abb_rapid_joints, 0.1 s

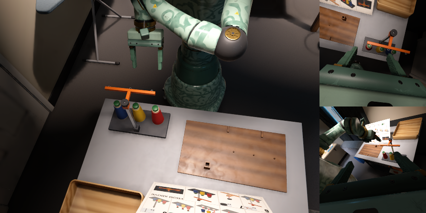R joints 60 47 -37 119 -92 74 -30, 401 -73 516, 7 91 -40, 96 -18 -23, 110. L joints 82 47 -79 123 117 -144 -7, 434 253 353, 32 35 -88, 73 -69 -1, 80. Torso joints 463. Base. Camera 639 762 1020, -19 -45 -87, -83 55 -10
T_ROB_R: MoveAbsJ [59.8,46.5,-37.1,119.1,-91.9,73.8,-29.9], vmax, fine, tool0;
T_ROB_R: g_MoveTo 110.0;
T_ROB_L: MoveAbsJ [81.9,46.9,-79.3,123.3,117.3,-144.0,-7.3], vmax, fine, tool0;
T_ROB_L: g_MoveTo 79.9;
Set_torso [463.5];
Set_base [0.0,0.0,0.0];

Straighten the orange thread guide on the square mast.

Stop;
